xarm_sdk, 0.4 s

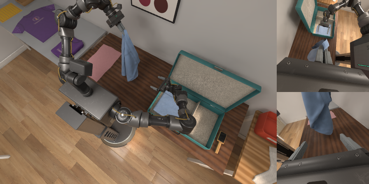R 487 -260 264, 5 92 -38, 100 -5 0, 110. L 510 41 637, -3 -67 -74, -100 5 0, 4. Base. Camera -15 -450 1261, 31 24 -92, 56 -83 -3
right.set_servo_cartesian([487.3, -259.9, 263.5, 179.5, -67.8, 87.7])
right.set_gripper_position(850)
left.set_servo_cartesian([509.5, 41.0, 637.3, 179.6, -42.0, -92.4])
left.set_gripper_position(28)
base.move(0.0, 0.0, 0.0)

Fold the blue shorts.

right.set_servo_cartesian([487.1, -259.9, 263.6, 179.4, -67.8, 87.8])
left.set_servo_cartesian([509.2, 41.2, 638.0, 179.6, -42.1, -92.4])
left.set_gripper_position(41)
